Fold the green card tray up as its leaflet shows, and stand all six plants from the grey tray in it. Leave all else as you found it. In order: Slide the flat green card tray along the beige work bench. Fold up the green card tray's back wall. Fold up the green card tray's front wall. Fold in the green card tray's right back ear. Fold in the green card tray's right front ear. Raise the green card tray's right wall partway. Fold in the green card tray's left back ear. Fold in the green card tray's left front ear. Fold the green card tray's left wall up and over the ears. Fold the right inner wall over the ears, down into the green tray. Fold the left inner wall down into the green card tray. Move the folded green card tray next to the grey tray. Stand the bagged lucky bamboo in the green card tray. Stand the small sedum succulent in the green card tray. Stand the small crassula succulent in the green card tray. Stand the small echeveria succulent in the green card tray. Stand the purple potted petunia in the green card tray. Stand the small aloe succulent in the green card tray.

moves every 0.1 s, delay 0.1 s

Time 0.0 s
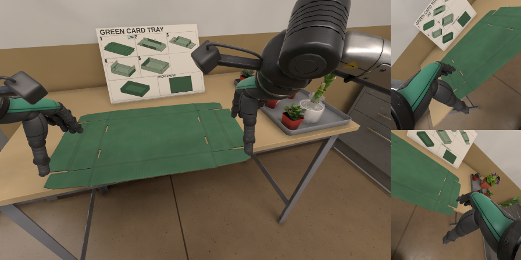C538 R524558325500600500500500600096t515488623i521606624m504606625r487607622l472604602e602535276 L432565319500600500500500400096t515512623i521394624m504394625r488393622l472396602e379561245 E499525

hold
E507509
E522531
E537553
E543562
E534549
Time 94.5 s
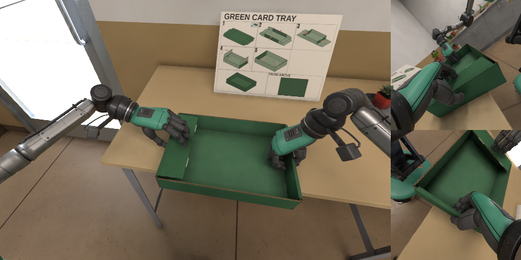C547 R562614319532594494407533518005t516540623i521559623m504561623r488559620l473565609e605574248 L480607334542590492411543518045t516479624i521420626m504419624r488415622l473414609e397574276 E510540

L507518498503500516500t500502501i500500499m500502501
L505514498503500516500t500502501i500497500m500499501
L503511499503500516500
L500508500503500516500t500497499
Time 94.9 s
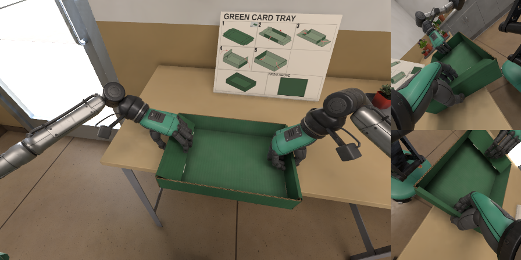C547 R562614319532595494407533518005t516540623i521559623m504561623r488559620l473565609e605574247 L481612333520598496404520519048t515483624i521420625m504420625r488422622l473421609e397572279 E510540

L499507500503500517500
L499505500503500517500t500495499i500504500m500505500r500503500l500503500
L499504500503499517500i500505500m500506500r500501500l500504500
L499504500503499517500
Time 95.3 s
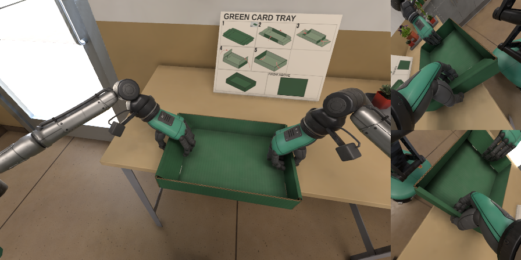C547 R562614319532595494407533518005t516540623i521559623m504561623r488559620l473565609e605574247 L480615333497600500402497520043t515479623i521420625m504422625r488424622l473423609e400569283 E510540

L499504501504500518500t500497500i500504500m500504500r500501500l500503500
L499503501504500519500t500497500i500504500m500504500l500503500
L499502501504500519500t500497500l500503500
L499501501503500517500t500497500i500503500m500503500l500503500
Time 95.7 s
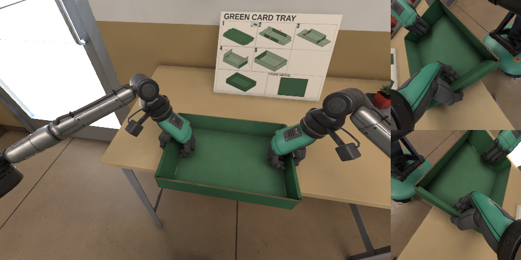C547 R562614319532595494407533518005t516540623i521560623m504561623r488559620l473565609e605574248 L479616334471595506406470519035t516476623i521425625m504427625r488425622l473427609e405568289 E510540

L498502501502500510500t500497500i500503500m500503500r500501500
Lt500496500
Lt500494499i500503500m500504500l500501500
Lt500492499i500504500r500501500l500501500
Lt500491498m500505499
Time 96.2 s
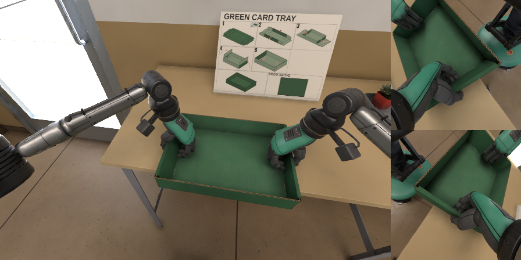C547 R562614319532595494407532518005t516540623i521560624m504561623r488559620l473565609e605575248 L479615334461592508410460518034t516475624i521427625m504427625r488426622l473430609e409567292 E510540

Lt500490498i500505499m500506499r500501500l500501500
hold
Lt500490498i500507499r500502500
Lt501489498m500507498
Lt501488497i500508499r500502500
L497502500499500500500e496497500
L493502501498500493500t501486497i499509498m500508498r500502500
L490503502497500486500
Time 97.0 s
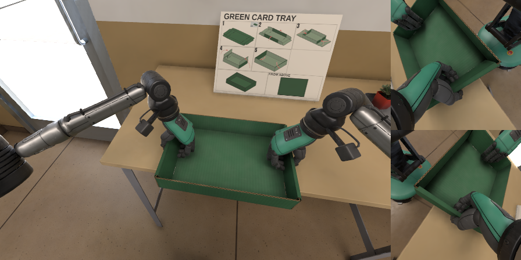C547 R562614319532595494407532518005t516540623i521560624m504561623r488559620l473565609e605574248 L479615334462592507410461518031t516473623i521427625m504427625r488429622l472430609e408567292 E510540

L490502502496500482500t501486497i499512498m500510498r500503499l500501500
L491502501496500482500t501487496i500513497m500511497r500503499l500502500
L493502501496500482500t501487496i500514497m500512497r500504499
L493502502496500481500t501486496i500515497m500513497l500502500
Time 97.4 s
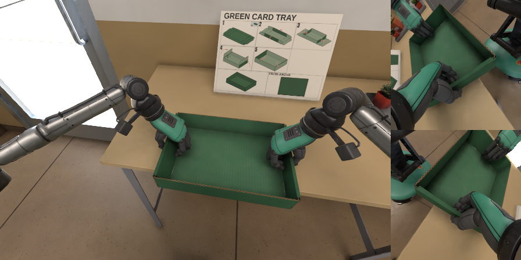C547 R561614319532595494407532518005t516541623i521561624m504562623r487560620l473565609e605574248 L477616334484599503403484520024t516467622i520429625m504429625r488430621l472431609e401567286 E510540

L493501502496500481500t501486496m500513496
L492500502496499481500t501485495i500515496l500502500
L493500502496499481500t501484495i500517496m501515495r500504499l500502500
L493500503497499481500t501484494i500518495m501515494l500502500
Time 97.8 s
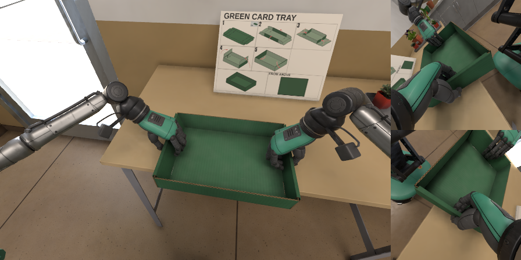C547 R561614319532595494407532518005t516541623i521561624m504562624r487560620l473565609e604575248 L476616334507600498402508520020t516465622i521430625m504430626r488431621l472433609e396569280 E510540

L494500503497499481500t501483494i499518495m501516494r500505499l500503499
L495500503497499484500
Ri499487496m500496499 L496500502498499489500
L498499502500499498500
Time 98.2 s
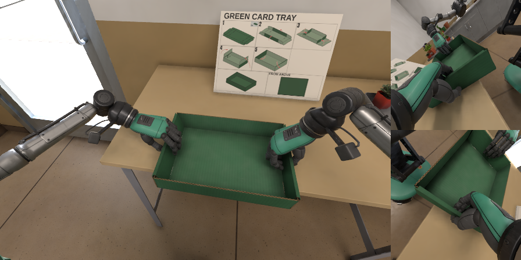C547 R561614319531595494407532518005t516541623i521561624m504562624r487561620l473565609e604575248 L475616334533594493408533519017t516464621i521431626m504431626r487431621l472432609e395572276 E510540

L501498501503499513500
L505498500506499526500r501505499l502504500
L506499500507499532500
L506500500507499534500t501482493m500512495l500501500
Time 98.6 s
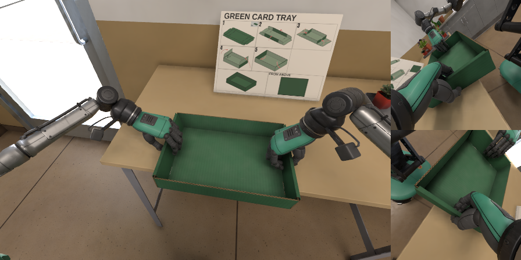C547 R561614319532595494407532518005t516541623i520561624m504562624r487561620l473565609e605575248 L475616334519598495404519520016t516464622i521434625m504434625r488434621l472435609e396570278 E510540

L505501500508499534500t501479492i500513496m500510496r500502500l499501500
L503501501507499530500t502477491i500511497m500509497e520491524
L499501502504499518500t502475489i500508498m500508498r499501500
hold
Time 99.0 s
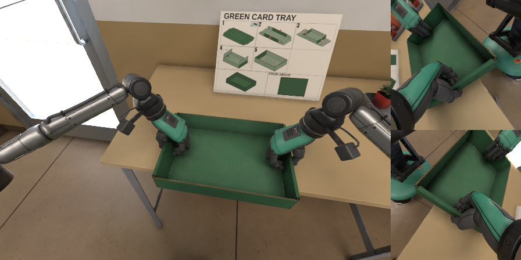C547 R561614319531595494407532518005t516541623i520561624m504562624r487561620l473565609e604575248 L477615334474596505406473520018t515469624i521437624m504436623r488437621l472437609e403566289 E510540

L496502501501499503500
hold
Lt502476490r500502500
hold
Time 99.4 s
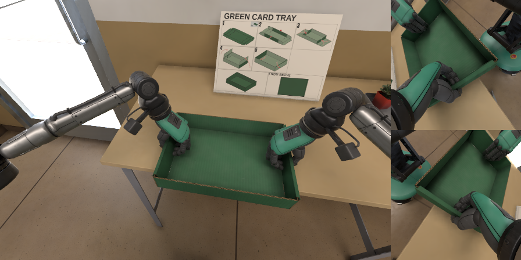C547 R561614319532595494407532518005t516541623i520561624m504562624r487561620l473565609e605575248 L477615334470595506407469519017t515468623i521437624m504435623r487437621l472437609e404565290 E510540

L498502501t501484494i500505499m500506499r500501500
L500502501t500496499i500501500m500501500r500500499
L501502501501500504500t500501500i500499500m500499500r500499500l500499500
L500503501501500508500
R502501500 L499503501502500510500t500492499i500498501m500498502r500498501l500498500
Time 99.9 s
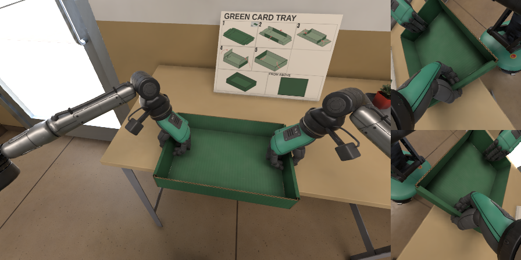C547 R561614319532595494407532518005t516541623i520561624m504562624r487561620l473565609e605575248 L477615334468595506407467519019t515470624i521437623m504435623r487437620l472437609e405565290 E510540

Lt502480495i500505500m500502501r501500500
Lt503469488i500512497m500506499r500502500
L498503500500499502500t503469487i499515496m500509497r500503499
L498503500499499500500t502472489m500510497r500504499
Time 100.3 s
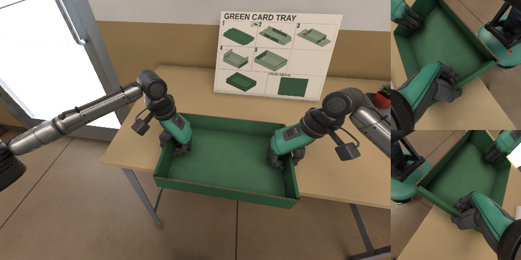C547 R561614319532595494407532518005t516541623i520561624m504562624r487561620l473565609e605575248 L477615334461592508410460518021t516468624i521434624m504432625r488435621l472435609e407565292 E510540

L498503500498500493500t502475490m500510497r501504499
L497503500497501486500r501504499
L496503500496501483500i500513496l500501500
L497502500496500481500t503480491i500513495m500504499r500501500l500502500
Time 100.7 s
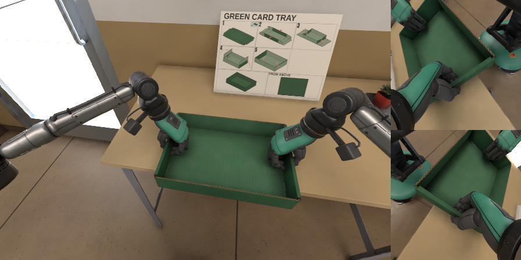C547 R562614319532595494407532518005t516541623i520560624m504561624r487560620l473565609e605574248 L476615334468595506407467518006t515460622i520439623m504438623r488438620l472435609e403565289 E510540

L497503500496500481500
L496503500496500481500t503481492
L496503500496500481500i500514495m501505498r500502499l500501500
L496502500496500481500t503483493i500515495m501506498r500503499
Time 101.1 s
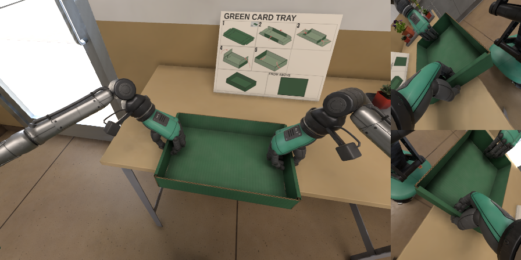C547 R562614319532595494407532518005t516541623i520560624m504561624r487560620l473565609e605574248 L475616335497600501402497520004t515458621i520439624m504438624r488438621l473437609e397567283 E510540

L496502500496500480500
L496501501496500480500
L496501502496500481500
L497500502497499484500
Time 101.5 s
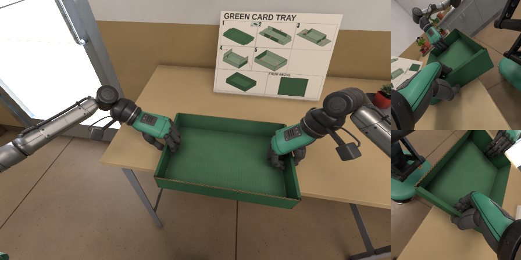C547 R562614319532595494407532518005t516541623i520560624m504561624r487560620l473565609e605574247 L474616334524597495405525519003t515456620i521438625m504437625r488437621l472435609e394570277 E510540

L498500502498499490500t502486494i499517493r500505498l500504499
L500499501500499498500
L502498500503498512500
L505498500505498525500
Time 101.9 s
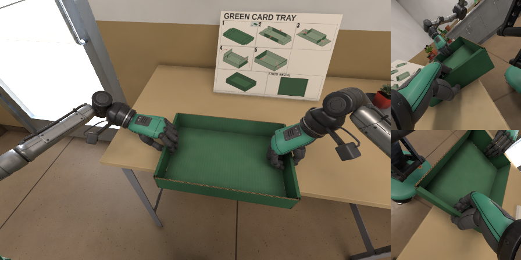C547 R561614319532595494407532518005t516541623i520561624m504562624r487560620l473565609e604574248 L474616334535593492409536519004t515457620i520438625m504438624r488438621l472434609e395572276 E510540

L507498499506499531500t502486495m500507496
L508499499507499533500e512486524
L507500500507499533500
L505500500507499529500t502481493m500505498
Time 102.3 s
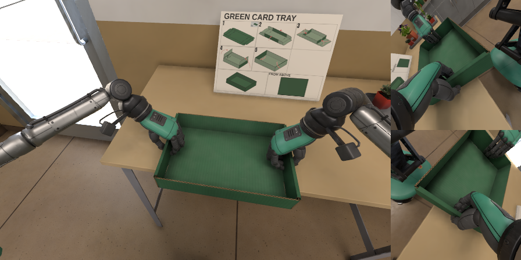C547 R562614319532595494407532518005t516541623i520561624m504561624r487560620l473565609e605574248 L475615334493600500402493520004t515459622i520440624m504440623r488440620l473438609e398566284 E510540

L502500501504499516500
L500500501502500505500t502478491r500501500
hold
L499501500500500500500
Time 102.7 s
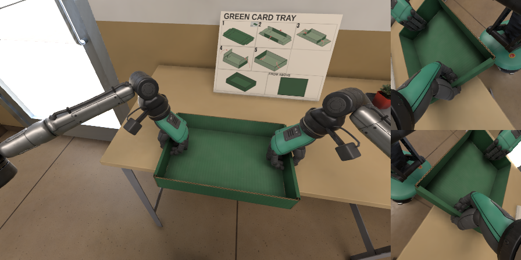C547 R561614319532595494407532518005t516541623i520561624m504561624r487560620l473565609e604574248 L476615334468594506407467518006t515460623i520441624m504440623r488441620l473438609e404565290 E510540

E495500
E477500
E450500
E428500
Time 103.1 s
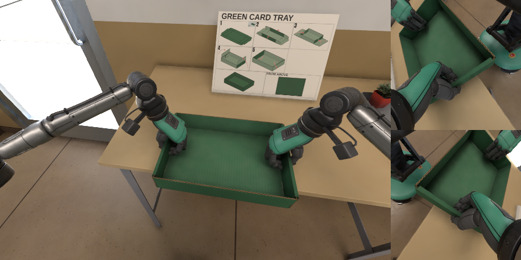C547 R559614320532595495407532516005t516541623i520561624m504561624r487560620l473565609e604574250 L473615334468594505407467516005t515460623i520441624m504440623r488440620l473438609e402565288 E509540

E425500
Rt503522490i500486495 E445500
hold
hold
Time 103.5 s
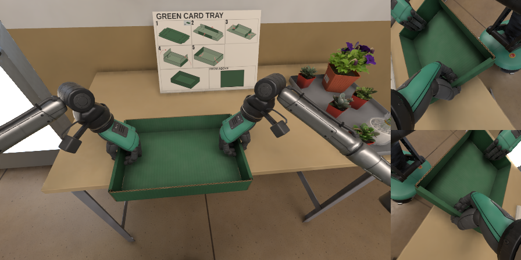C547 R531614334532595504406532489005t516541623i520561624m504561624r487560620l473565609e594575279 L445615322468595496406467489005t515460623i520441624m504440623r488440620l473438609e390565258 E492540

hold
hold
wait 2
R501497500 L499496500
R499492500 L497492500
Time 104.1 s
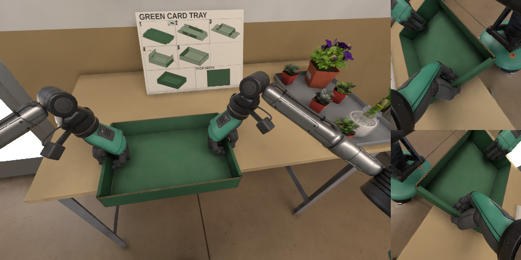C547 R527614335532595505407532485005t516541623i521560624m504561624r487560620l473565609e592575283 L441615320468595495407467486005t515460623i520441624m504440623r488440620l473438609e389565254 E490540

R491489499 L489489499
R480488497 L479489497
R471490496 L470491496
R466493496 L464494496
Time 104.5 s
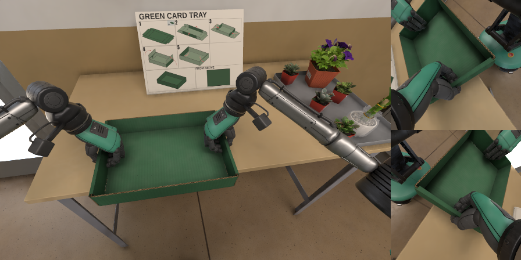C547 R523610334532595505407532485005t516541623i521561624m504561624r487560620l473565609e589574285 L437611320468594495407467486005t515460623i520440624m504440623r488440620l473438609e386563252 E490540

R461497496 L460496496
R459499495 L458498495
R457499495 L456499495
R456499495 L455500495
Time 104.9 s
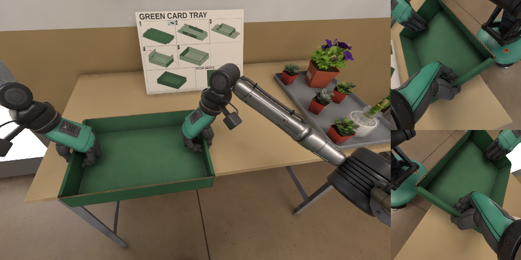C547 R507609333532595505407532485005t516541623i521561624m504561624r487560620l473565609e578576290 L421610318468595495407467486005t515460623i520440624m504440623r488440620l473438609e381559245 E490540

R456499494 L455499495
R457499494 L457499495
R460499495 L460500495
R464500495 L463500495
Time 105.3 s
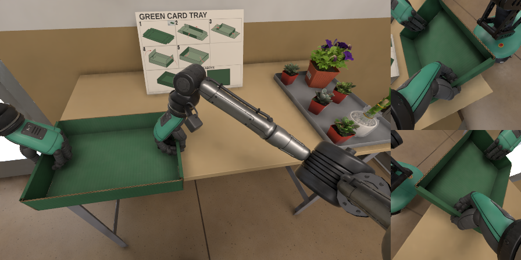C547 R490609331532595505407532485005t516541623i521561624m504561624r487560620l473565609e563576294 L404610316468594495407467486005t515460623i520440624m504440623r488440620l473438609e377555238 E490540

R469500496 L468499496500500500500
R475499497 L474499497
R485499498 L485499498
hold
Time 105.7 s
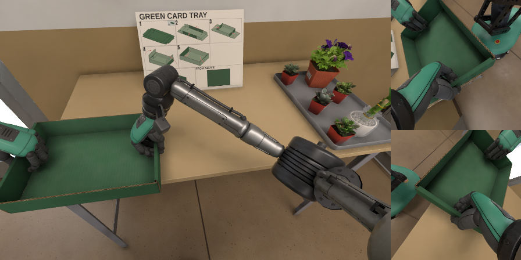C547 R475609329532595505407532485005t516541623i521561624m504561624r487560620l473565609e552575296 L388610314468595495406468486005t515460623i520440624m504440623r488440620l473438609e376553235 E490540

hold
Lt502478491i501516494m500505499
L500500500
R500500500 B501494500
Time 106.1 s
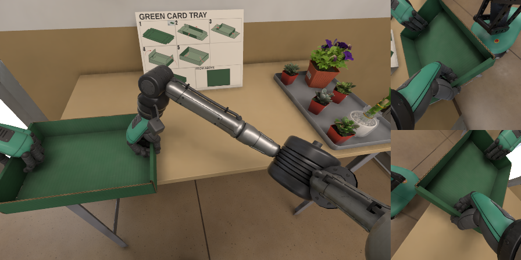C547 R473609329532595505407532485005t516541623i521561624m504561624r487560620l473565609e551575296 L387609314468595495407467486005t515460623i520440624m504440623r488440620l473438609e376553235 E490540

B502484500
B503473500
B505462500
B506452500
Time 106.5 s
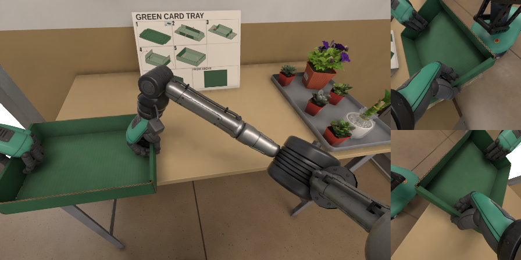C547 R473609329532595505407533485005t516541623i521561624m504561624r487560620l473565609e552575296 L387610314468595495406468485005t516460624i522441624m504440624r488440620l473438609e377553235 E490540

B507445500
B508440501
B508436501
B508433500
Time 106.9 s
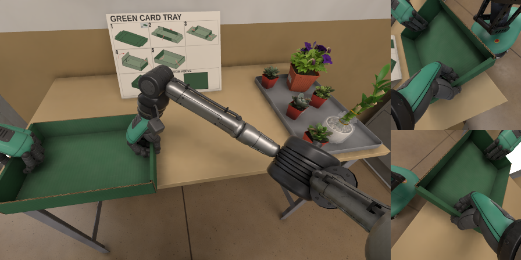C547 R473609329532595505407532485005t516541623i521561624m504561624r487560620l473565609e551575296 L387610314468595495407468485005t516460624i523441624m504440624r488440620l473438609e376553235 E490540

B508433500
B508436501
B508441501
Rt502523490m499496499 B507447500
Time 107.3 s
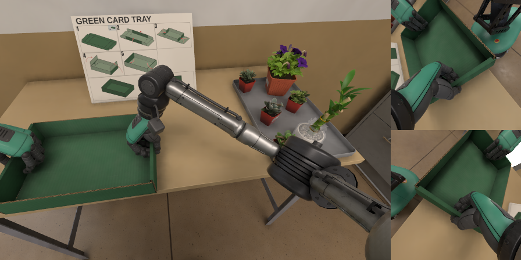C547 R473609329532595505406532485005t516541623i521561624m504561624r487560620l473565609e550575296 L387609314468595495407467485005t516460624i523441624m504440624r488440620l473438609e375553235 E490540

B506455500
B504465500
B503476500
B501487500
